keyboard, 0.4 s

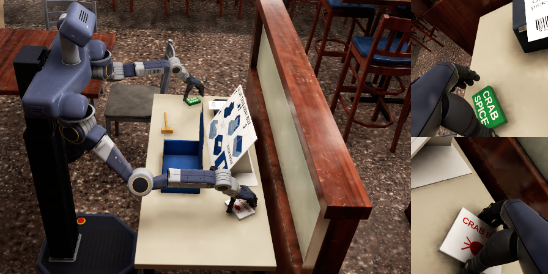R 227 1346 1293, 0 100 0, 85 0 53, 89, tips 15 -5 124, 21 98 125, 4 100 126, -12 100 122, -27 97 106. L 21 1318 2059, 0 100 0, -85 0 -53, 96, tips 15 9 124, 21 -102 125, 4 -102 125, -12 -103 122, -28 -100 105. Base. Camera 1362, 4 61 79, 100 -7 0

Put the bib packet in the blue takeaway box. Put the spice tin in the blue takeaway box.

R> a1 f1 x12 thumb 0 10 2 index 0 -6 1 middle 0 -5 -1 L> a1 f25 w3 x14 thumb 0 -8 0 index 0 6 0 middle 0 6 0 ring 0 6 0 little 1 5 2
